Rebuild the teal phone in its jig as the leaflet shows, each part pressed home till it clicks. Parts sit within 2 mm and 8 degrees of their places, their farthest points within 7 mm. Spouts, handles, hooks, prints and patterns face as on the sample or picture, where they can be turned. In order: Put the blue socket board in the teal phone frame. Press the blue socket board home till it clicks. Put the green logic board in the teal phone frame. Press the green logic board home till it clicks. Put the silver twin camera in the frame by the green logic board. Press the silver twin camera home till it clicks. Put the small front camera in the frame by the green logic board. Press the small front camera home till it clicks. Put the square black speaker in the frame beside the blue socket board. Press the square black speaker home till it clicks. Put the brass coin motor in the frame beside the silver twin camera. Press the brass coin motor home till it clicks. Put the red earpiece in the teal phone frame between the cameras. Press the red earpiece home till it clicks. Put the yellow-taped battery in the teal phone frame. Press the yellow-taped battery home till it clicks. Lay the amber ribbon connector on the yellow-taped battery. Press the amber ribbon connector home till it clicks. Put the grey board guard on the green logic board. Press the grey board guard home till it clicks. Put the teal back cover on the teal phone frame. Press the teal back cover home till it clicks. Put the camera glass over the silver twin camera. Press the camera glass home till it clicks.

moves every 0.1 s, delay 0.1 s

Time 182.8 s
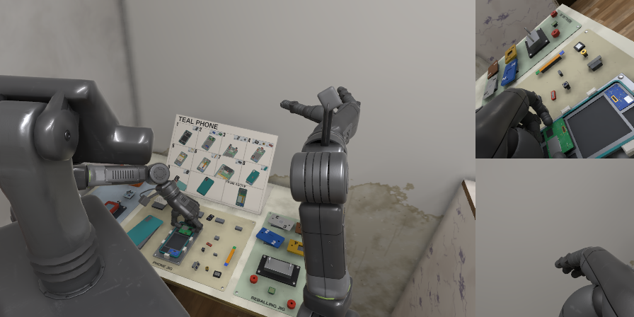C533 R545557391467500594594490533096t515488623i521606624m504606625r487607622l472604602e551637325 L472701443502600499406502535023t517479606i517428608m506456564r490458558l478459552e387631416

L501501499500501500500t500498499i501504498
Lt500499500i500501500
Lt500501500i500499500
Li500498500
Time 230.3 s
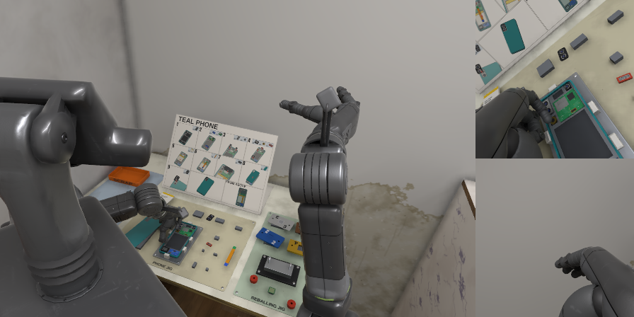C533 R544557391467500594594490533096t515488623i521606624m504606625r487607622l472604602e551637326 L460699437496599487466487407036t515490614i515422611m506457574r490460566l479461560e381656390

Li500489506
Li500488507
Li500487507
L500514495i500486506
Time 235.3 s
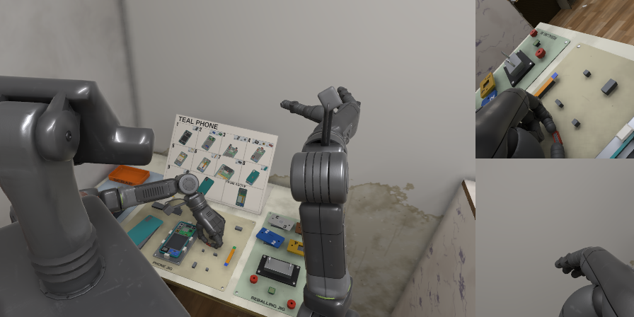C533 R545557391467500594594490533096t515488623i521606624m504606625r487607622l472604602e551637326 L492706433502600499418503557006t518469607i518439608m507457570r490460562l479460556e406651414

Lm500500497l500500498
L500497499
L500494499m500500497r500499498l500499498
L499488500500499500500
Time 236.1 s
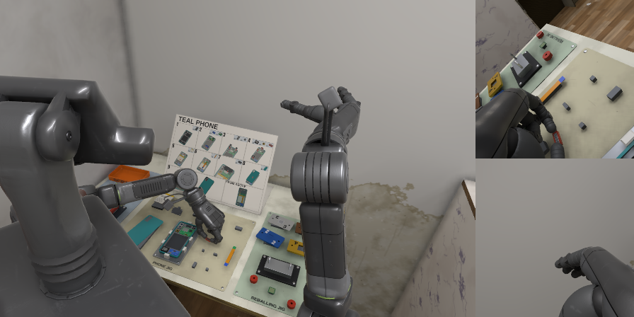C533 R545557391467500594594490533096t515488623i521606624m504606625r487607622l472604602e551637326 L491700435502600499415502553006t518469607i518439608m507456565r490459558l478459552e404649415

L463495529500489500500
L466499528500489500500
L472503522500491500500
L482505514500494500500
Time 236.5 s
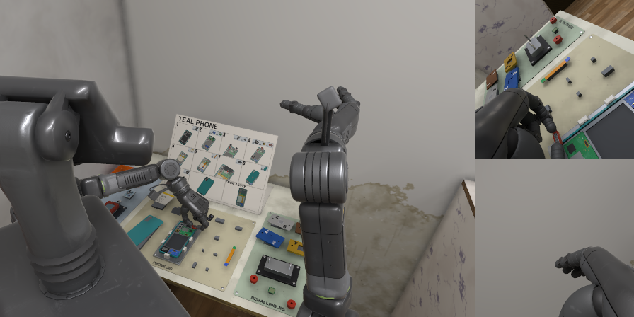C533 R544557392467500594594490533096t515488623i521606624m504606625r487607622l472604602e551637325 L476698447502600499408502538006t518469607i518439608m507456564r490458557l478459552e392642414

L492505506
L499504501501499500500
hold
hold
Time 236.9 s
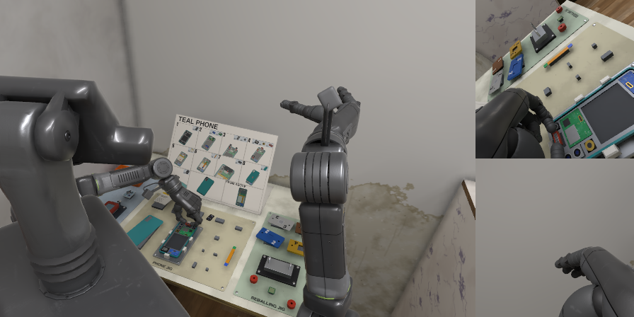C533 R545557391467500594594490533096t515488623i521606624m504606625r487607622l472604602e551637325 L473700450502600499406502535006t518469607i518439608m507456564r490458557l478459552e392642413

hold
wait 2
L500501499500499500500
L500503499
L500503499500499500500
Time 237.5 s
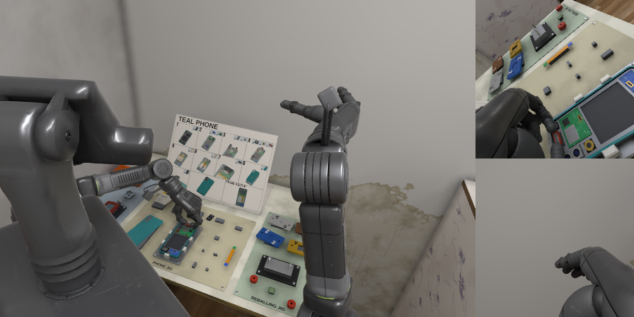C533 R545557391467500594594490533096t515488623i521606624m504606625r487607622l472604602e551637325 L473701450502600499406502534006t518469607i518439608m507455564r490458557l478459552e392643413

L500501499t500496498i500503498
L500500500t500499499i500501499
Lt500501500i500499500
Lt500502500i500499500
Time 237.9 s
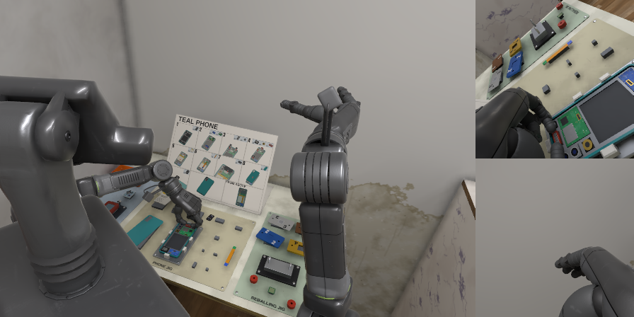C533 R545557391467500594594490533096t515488623i521606624m504606625r487607622l472604602e551637325 L473701450502600499406502533006t518468607i518439608m507456564r490458557l478459552e392643413

L500499499t500501500
L500497499t500502500i500499500
L500494499t500506502i500495500
L501490499501500502500t499510501i499489500m500501504r500501504l500501502
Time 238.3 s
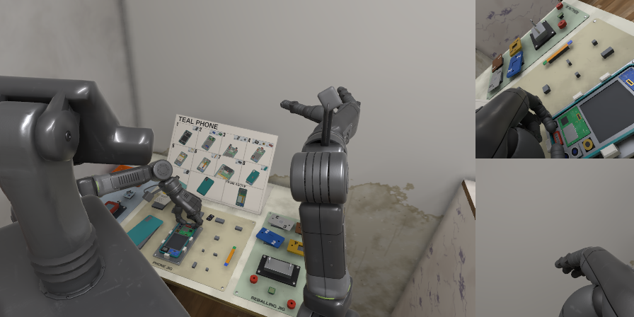C533 R545557391467500594594490533096t515488623i521606624m504606625r487607622l472604602e551637325 L473701450502600499406502533010t518471607i518437608m507455564r490458557l478459552e392642413

L500488499502499505500t498512501i498485499m500500506l500502505
L498487499502499507500t497514506i497483506m500500506
L494489501502500507500t497511506i498488507m499500506r500500502l500500503
L490492502502501507500r500500502l501500502
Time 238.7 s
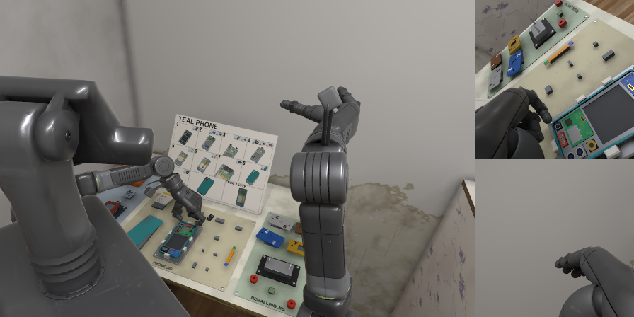C533 R545557391467500594594490533096t515488623i521606624m504606625r487607622l472604602e551637325 L472696450494600502406494533035t515486612i515418613m507456571r490459562l478460557e391639415

L486496502502500507500m500500503
L486497503502500506500r500500502
L488499503502500505500t501500500m500500501r500500502l500500501
L491499502502500504500
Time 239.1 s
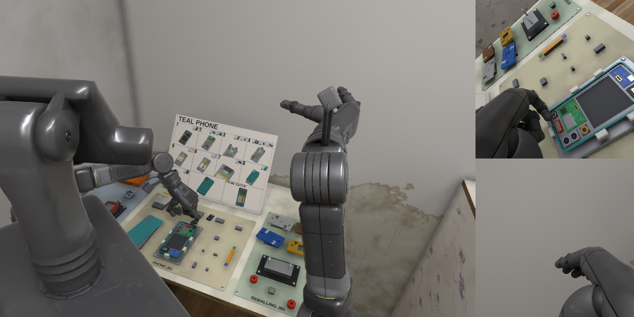C533 R545557391467500594594490533096t515488623i521606624m504606625r487607622l472604602e551637325 L467696452487599504407486533038t514489614i515416615m506456574r490459564l479461558e390636416

L494499500501500503500r500500502l500500501
Lr500501501
Lr500501501
hold
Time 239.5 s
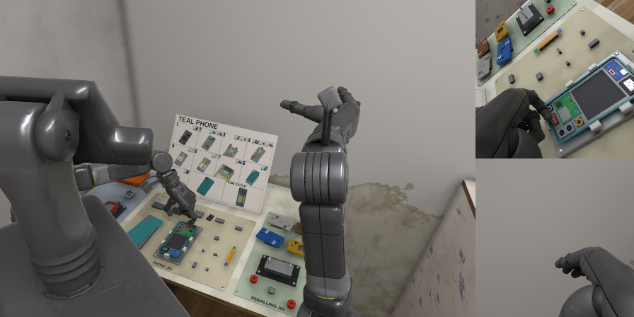C533 R545557391467500594594490533096t515488623i521606624m504606625r487607622l472604602e551637325 L464696452483598505407483533038t515489614i515416615m506456574r490460566l479461559e389635416

hold
L501502499
L501506499
L501508499
L500507499
L499508499
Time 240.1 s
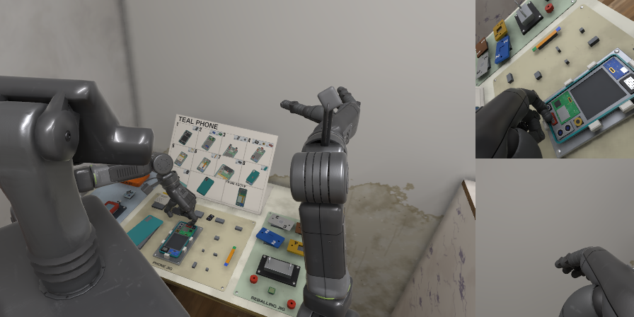C533 R545557391467500594594490533096t515488623i521606624m504606625r487607622l472604602e551637325 L465698452484599505407483533038t515489614i515417615m506456574r490460566l479461559e390636416

L499511499
L498513499
L498514499
L497515499i499495503
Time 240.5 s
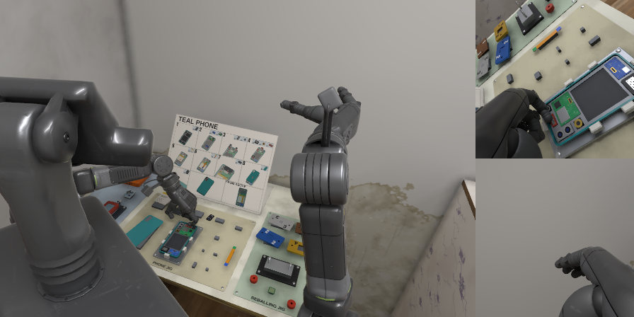C533 R545557391467500594594490533096t515488623i521606624m504606625r487607622l472604602e551637325 L466699452486599505407485533036t515489614i516420612m506456574r490460566l479461559e390637416

L496515499i498494505
Li498492506
Li498491506
Li498489506
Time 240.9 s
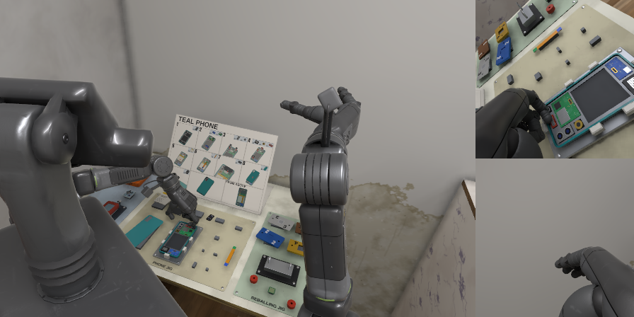C533 R544557390467500594594490533096t515488623i521606624m504606625r487607622l472604602e551637326 L466699452487599505407486533036t515489614i516422612m506456574r490460566l479461559e390638415

Li498488506
Li498487506
L495513500t500497498i499496502
L496511500t500494499i500502500m500500499r500500499l500500499
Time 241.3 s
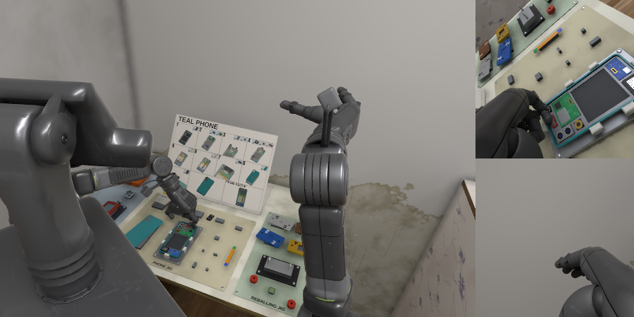C533 R544557390467500594594490533096t515488623i521606624m504606625r487607622l472604602e551637326 L466699452487599505407486533036t515489614i516421613m506456574r490460566l479461559e390638415

L495504502t501488498i501509498m500500497r500500497l500500497
L492494506500501502500t501484496i502515496l501500497
L486489516500502499500t501489497i502512497m500500497r500500497
L480487529499503496500t501494495i501505496m500500497r500500497l501499498
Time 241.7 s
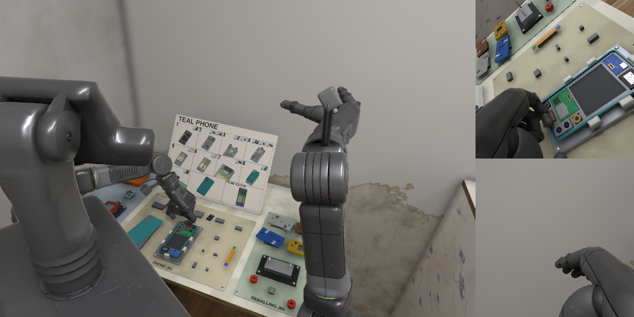C533 R545558392467501594594490533096t515488623i521606624m504606625r487607622l472604602e551637326 L463698455487599504407486534014t516474610i517433608m506456571r490460563l479461557e389636416

L474491538498504495500t499512499i498487501m500500503r500500502l500500502
L471495543498504494500t499513500r499499503l500501504
L472498543498504494500l500501504
L472499543498503494500r500500502
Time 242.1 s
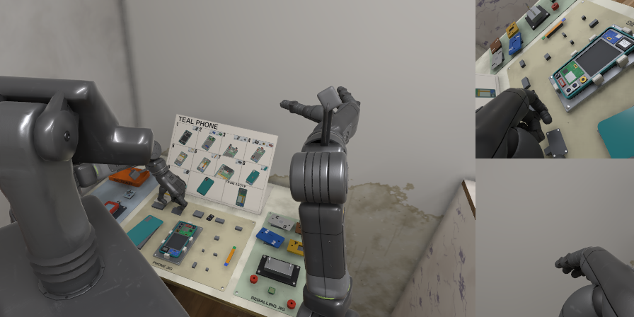C533 R545557391467500594594490533096t515488623i521606624m504606625r487607622l472604602e551637325 L452696472495600502408495539031t515484609i516421609m506456574r490459565l479461559e395637419

L475501538498503495500
L479503531499503496500
L486505520499503497500
L493505509
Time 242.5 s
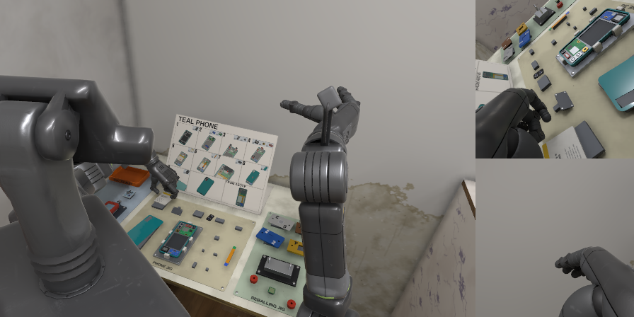C533 R545557392467500595594490533096t515488623i521606624m504606625r487607622l472604602e551637325 L444697485502600499410503543032t515485609i515420609m506456574r490460566l479461560e410634426

L498504501
hold
hold
hold
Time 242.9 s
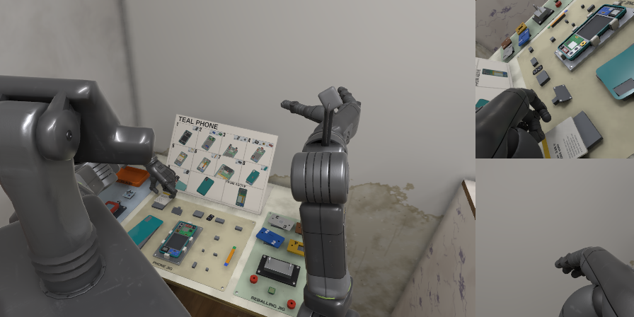C533 R545557391467500594594490533096t515488623i521606624m504606625r487607622l472604602e551637325 L444699486502600499410502543032t515485609i515420609m506456574r490460566l479461560e413634427

hold
hold
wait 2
L500498497
hold
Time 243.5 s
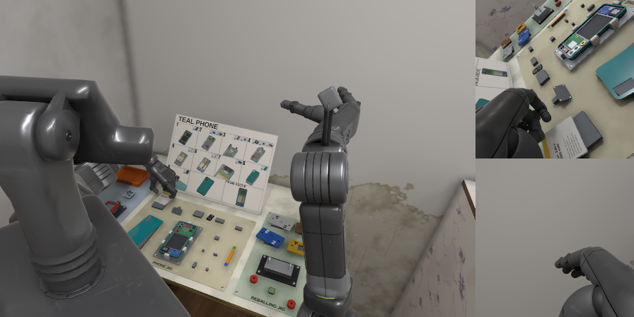C533 R545557391467500594594490533096t515488623i521606624m504606625r487607622l472604602e551637325 L444699486502600499410502543032t515485609i515420609m506456574r490460566l479461560e413634427

hold
hold
L500500498
L500503498
L500506499
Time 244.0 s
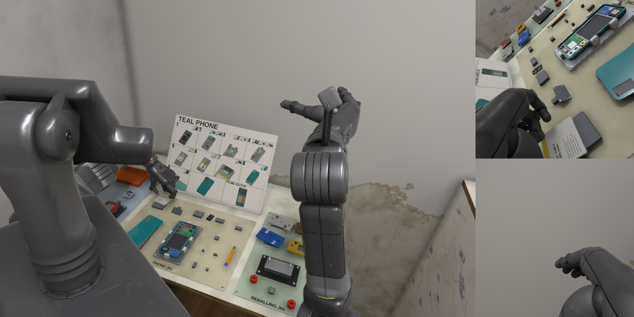C533 R545557391467500594594490533096t515488623i521606624m504606625r487607622l472604602e551637325 L444699485502600499410502543032t515485609i515420609m506456574r490460566l479461560e412634426

L500508499
L501507498
L501505498
L500503498
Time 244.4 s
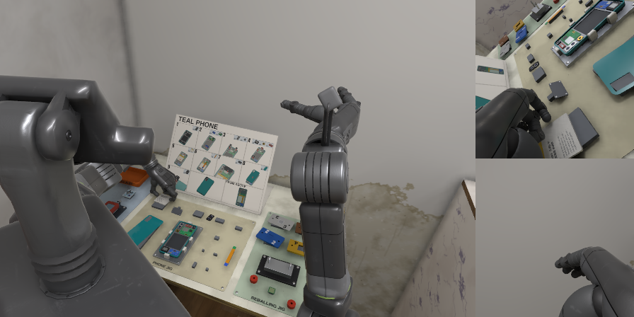C533 R545557392467500594594490533096t515488623i521606624m504606625r487607622l472604602e551637325 L444703486502600499410502543032t515485609i515420609m506456574r490460566l479461560e416634427

L500502498
hold
hold
hold
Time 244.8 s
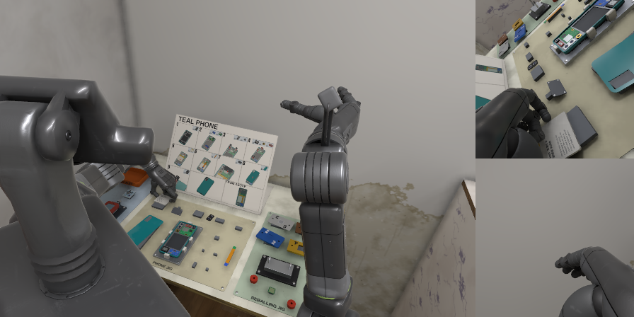C533 R545557391467500594594490533096t515488623i521606624m504606625r487607622l472604602e551637325 L444704486502600499410502543032t515486609i516421609m506456574r490460566l479461560e417634427

Li501505498
hold
L500499498i500499500
Lt501497500i500501501r500500499l500500499
Lt500495499i500502500m500500497r500500497l500500497
Li500504500
Li500503499m500500497r500500497
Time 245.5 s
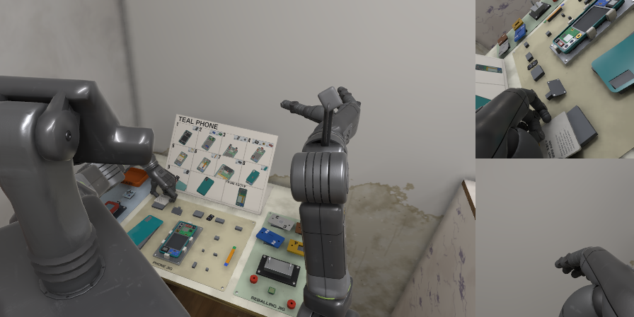C533 R545557391467500594594490533096t515488623i521606624m504606625r487607622l472604602e551637325 L444704486502600499410502543030t515484608i516422609m506456573r490460564l479461558e418634428

Lm500500497r500500497l501499497
Lm500500497
Lt501497500m500500497r500499498
hold
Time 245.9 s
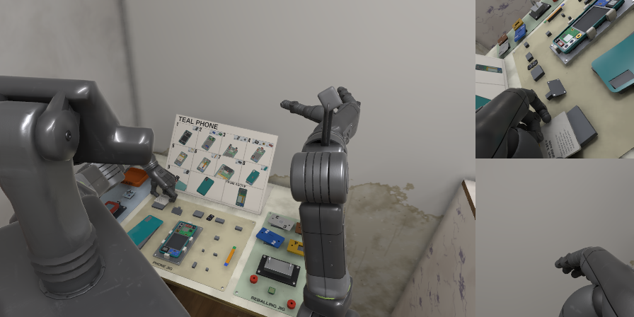C533 R545557391467500594594490533096t515488623i521606624m504606625r487607622l472604602e551637325 L444704486502600499410502543030t515484608i516422608m506456568r490460561l479460555e418634428

Lm500500498r499499498l500499499
L500495498
L501491497
L503485491r500499499
L505481484
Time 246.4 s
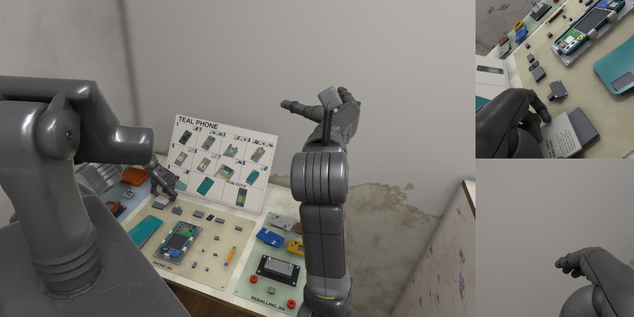C533 R545558392467500594594490533096t515488623i521606624m504606625r487607622l472604602e551637325 L445701485502600499410502543030t516484608i516422608m506456566r490459559l479459554e413635426

L509483473500499500500
L514490463500498500500
L518496454500497500500e454501477
L520497448500497499500
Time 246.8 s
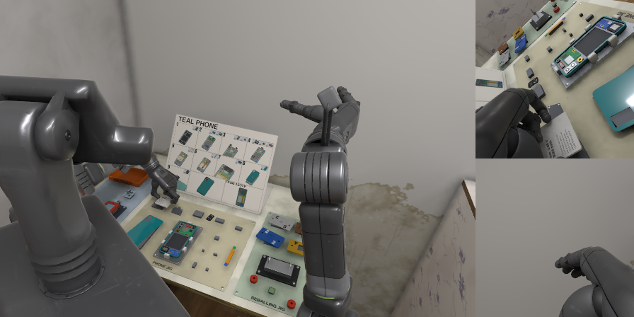C533 R545557391467500594594490533096t515488623i521606624m504606625r487607622l472604602e551637325 L448697474501600499409501542030t516484608i516422608m506456566r490458559l479459554e399638420

L522498444500497499500
L523498443
L523498443499498499500t499497499
L523498444499497499500
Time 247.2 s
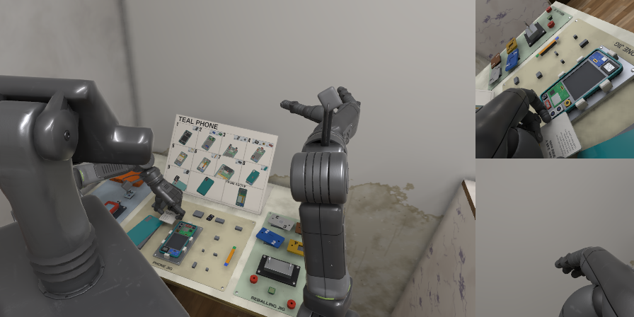C533 R545557391467500594594490533096t515488623i521606624m504606625r487607622l472604602e551637325 L458697450501600499408501538030t516484608i516422608m506456566r490458559l479459554e381634411

L521499447500497499500
L517501455500498499500
L513503467
L507505483500499500500
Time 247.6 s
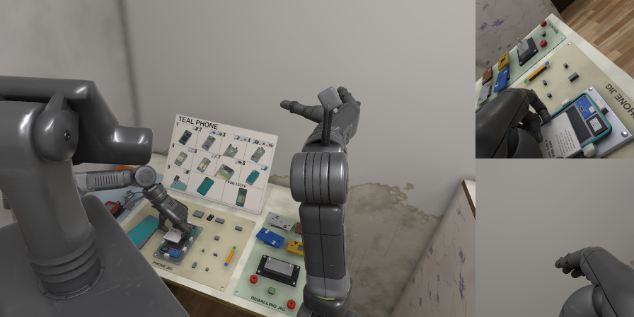C533 R545557391467500594594490533096t515488623i521606624m504606625r487607622l472604602e551637325 L464698432502600499406502535030t515484608i516422608m506456566r490458559l479459554e377633407

L503505493
hold
L501500499
hold
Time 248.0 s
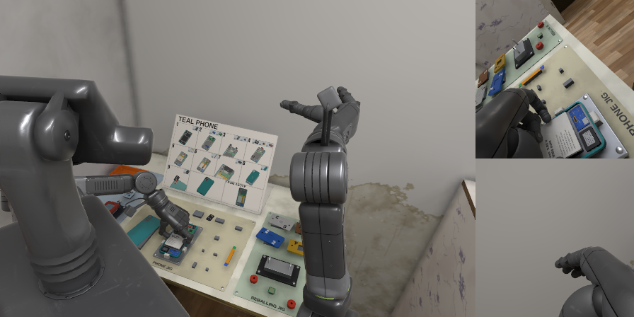C533 R544557391467500594594490533096t515488623i521606624m504606625r487607622l472604602e551637325 L465699431502600499406502534030t515484608i516422608m506456566r490458559l479459554e377634407

hold
hold
hold
L500499500
L500500500
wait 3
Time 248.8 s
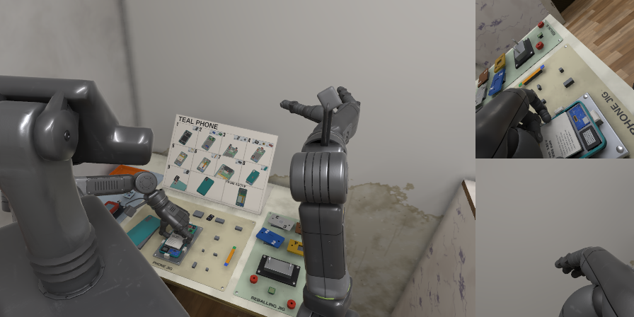C533 R545557391467500594594490533096t515488623i521606624m504606625r487607622l472604602e551637325 L465699431502600499406502534030t515484608i516422608m506456566r490458559l479459554e377634407

L501501500500499500500t501497499
L501503501
L501504501500499500500
L500502500500499500500t500498500
Lt500499500i500501500
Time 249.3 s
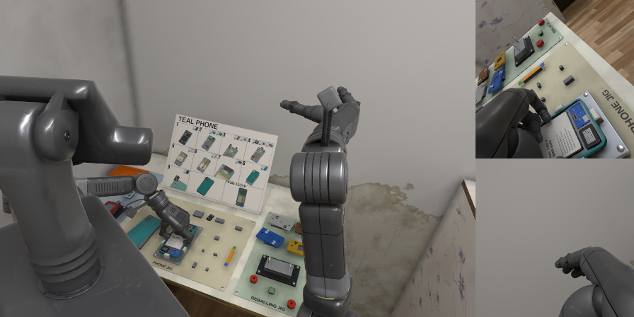C533 R545557391467500594594490533096t515488623i521606624m504606625r487607622l472604602e551637325 L465701431502600499406502533030t516484607i516422609m506456566r490458559l479459554e377635407

Lt499501501i500500501
Lt499502502i499499502
Lt499502503i499498503
hold
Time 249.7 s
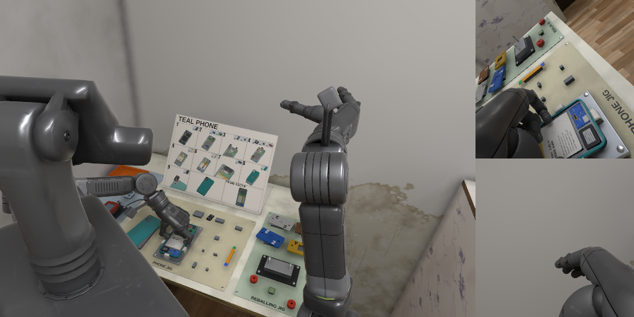C533 R545557391467500594594490533096t515488623i521606624m504606625r487607622l472604602e551637325 L465701431502600499406502533030t516484608i515422610m506456566r490458559l479459554e377635407

Lt500504504i500497503
L500499499t499506506i500495505
L500496499i500494505
L500492499501500504500t498507504
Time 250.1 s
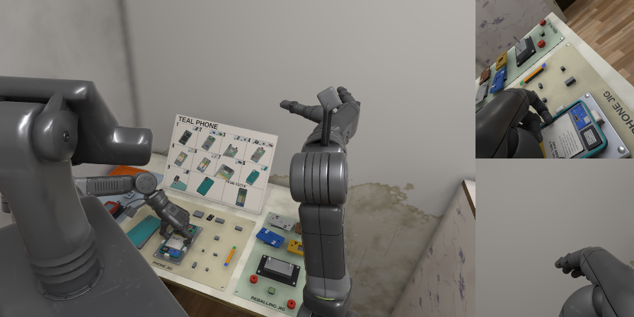C533 R544557391467500594594490533096t515488623i521606624m504606625r487607622l472604602e551637325 L465699431502600499406502533032t515485613i516420615m506456566r490458559l479459554e377634407

L499490500502500507500t498506502i499494502e501485510
L494489503503500509500t500504501i500498501
L489491506503500509500t501500499i500501499m500500504r500500502l500500502
L486495507503500508500m500500506r500500504l500500503
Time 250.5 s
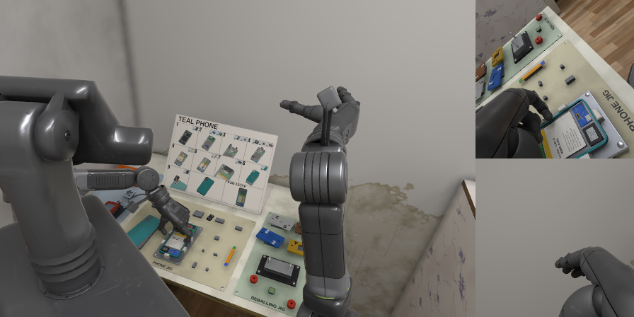C533 R545557391467500594594490533096t515488623i521606624m504606625r487607622l472604602e551637325 L462696433491600503406491533040t514491615i515415617m506456567r490458559l479459554e377628411

L486498506502500507500m500500506
L490499504502500505500i500500499m500500504r500500503
L494500503501500503500r500500502l500500502
Lr500500502
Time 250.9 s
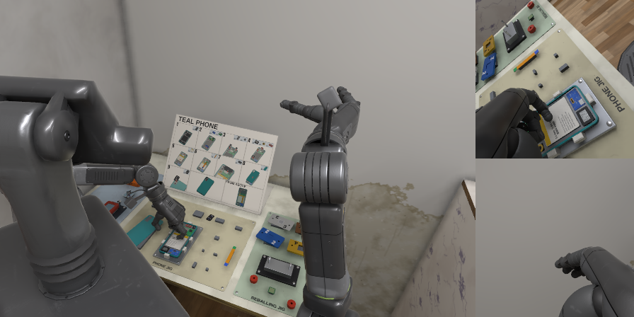C533 R544557391467500594594490533096t515488623i521606624m504606625r487607622l472604602e551637325 L458696435485599505407484532038t515490614i515417615m506456573r490458563l478459557e377625412

L499499500500500501500m500500501l500501501
Lr500501501l500501501
Lr500501501
hold
L501501499r500501501
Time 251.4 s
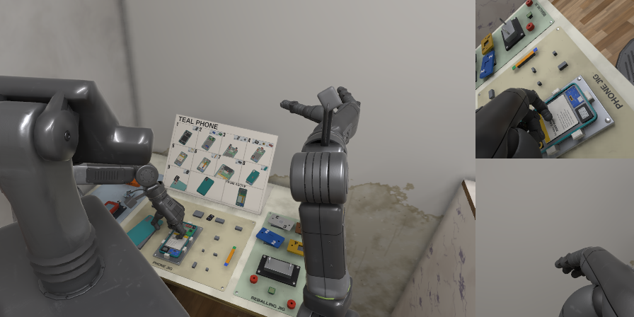C533 R545557391467500594594490533096t515488623i521606624m504606625r487607622l472604602e551637325 L457696435483598505407483532038t515490614i515417615m506456574r490459565l478460559e377624412

L501504499l501501501
L501507499
L501508499
L500508499
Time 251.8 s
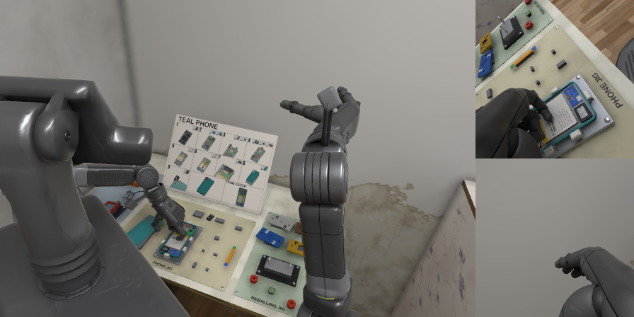C533 R545557391467500594594490533096t515488623i521606624m504606625r487607622l472604602e551637325 L458698435484599505407483532038t515490614i516418614m506456574r490460566l479461560e377626411

L499510499
L498513499i499498502
L498515499i499496503
L496516499
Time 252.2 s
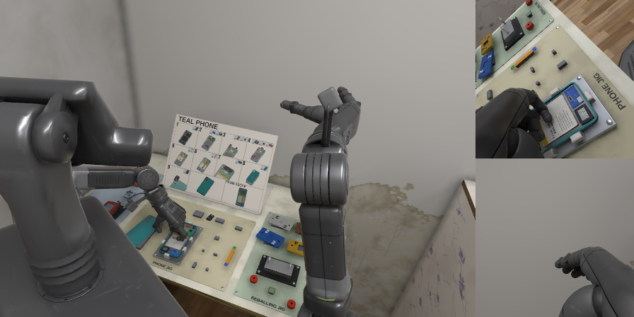C533 R545557391467500595594490533096t515488623i521606624m504606625r487607622l472604602e551637326 L459699435486599505407485532036t515490614i516422611m506456574r490460566l479461560e378628411

L495517500i498492505
Li498490506
Li498488507
L494515500i498486508
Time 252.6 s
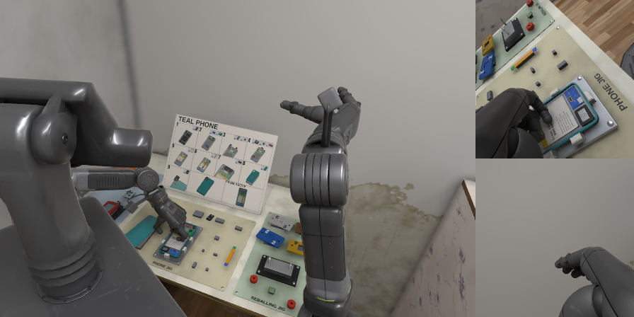C533 R544557390467500594594490533096t515488623i521606624m504606625r487607622l472604602e551637326 L459700435487599505406486532035t515490614i516423611m506456574r490460566l479461560e378629411

Li498485508
Li498484507
Lt501497496i499494499
L494513500t501491492i500503496
L495507499t502488493i501508497
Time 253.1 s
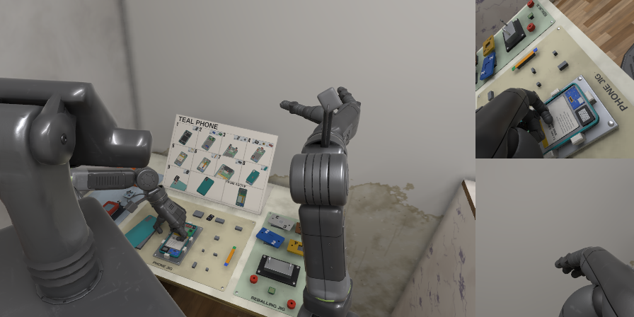C533 R544557390467500594594490533096t515488623i521606624m504606625r487607622l472604602e551637326 L459700435487599505406486532034t515488612i516422610m506456574r490460566l479461560e378629411

L501495499501500503500t501490496i501511500
L510486498500500501500t501491499i501512501
L530484496500500498500t501492500i501511500
L547488493499501496500i501506500
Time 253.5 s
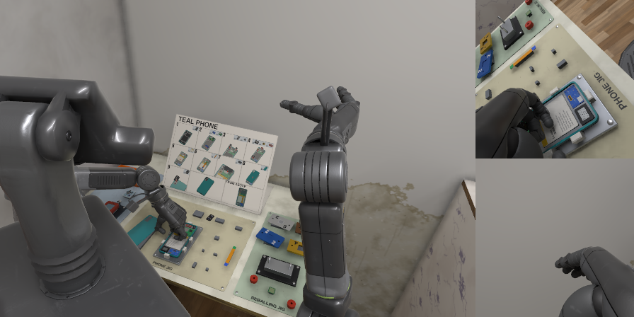C533 R544557392467500594594490533096t515488623i521606624m504606625r487607622l472604602e551637326 L461698435486599504407485532015t517475607i517434608m506456574r490460566l479461560e380631412

L558494492499501495500t501496500i501504500
L559497494498501495500t500497499i500501499
L559499494498500495500t500500498i501507497m500500499r500500499l500500499
L558499494498500495500t500501500i500501500m500500501r500500501l500499500
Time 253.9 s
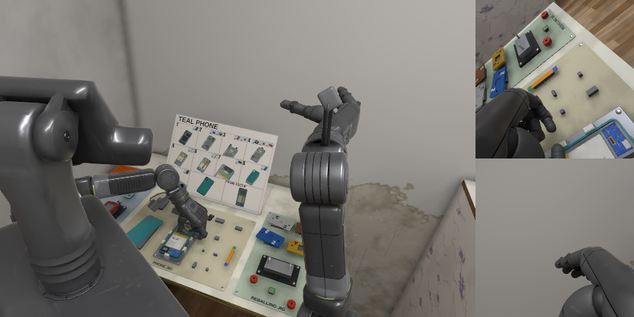C533 R545557391467500595594490533096t515488623i521606624m504606625r487607622l472604602e551637325 L483696432492600502406492534007t518469606i518439608m506456574r490460566l479461560e397646414

L558499493499500494500t500498500m500500501r500500501l500499500
L556499493499500494500t501492498i501505498m500500499r500499499l500500499
L546503494499500495500t500499500i500499500m500500499r500499500l500501500
L534506496499500496500t500499500
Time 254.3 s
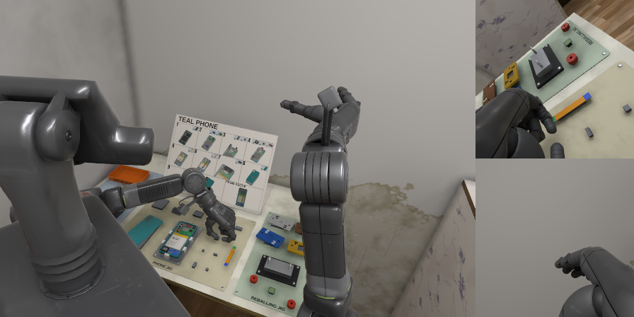C533 R545557391467500595594490533096t515488623i521606624m504606625r487607622l472604602e551637326 L506696430499600500406499534001t518466605i519443607m506457574r490460566l479461559e415654414

L518508497m500500501r500500501
L506506498
L500504499
hold
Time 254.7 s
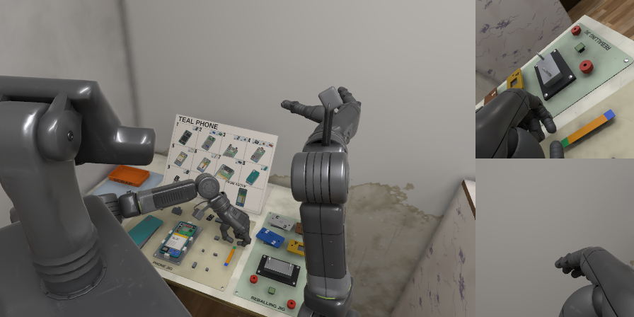C533 R545557391467500594594490533096t515488623i521606624m504606625r487607622l472604602e551637326 L513699429502600499406502534003t518466606i518440608m506457574r490459566l478461559e419656413

hold
hold
L500502499
L500505499
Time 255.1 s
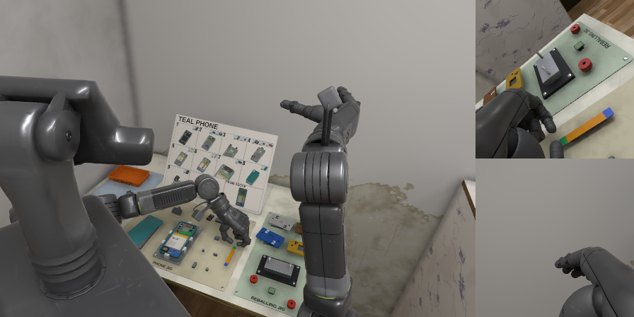C533 R545557391467500594594490533096t515488623i521606624m504606625r487607622l472604602e551637326 L513700429502600499406502534003t518466606i518440608m506457574r490459566l478461559e419656413

L499509498
L499509498
L500507499500501500500
L500504499
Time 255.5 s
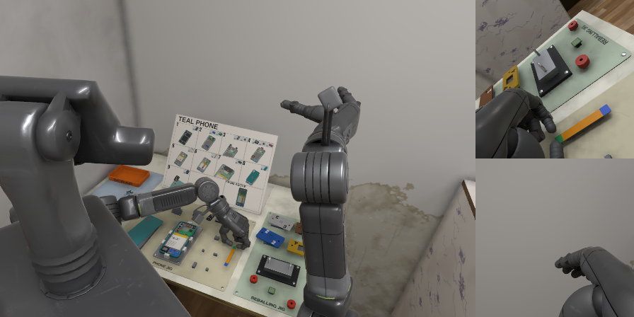C533 R545557391467500594594490533096t515488623i521606624m504606625r487607622l472604602e551637326 L512703429502600499406502534003t518466606i518440608m506457574r490459566l478461559e419657412

hold
hold
L500499499
Lt500495500i500505500
hold
